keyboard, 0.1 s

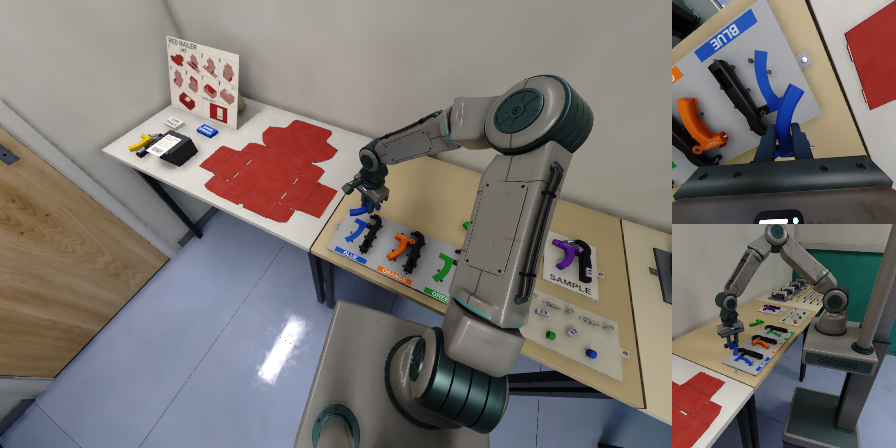R 105 666 506, 1 100 0, -61 1 79, 21. Base. Camera 1563, 0 84 55, 100 0 0

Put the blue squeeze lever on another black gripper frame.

> a7 f5 s13 q6 x21
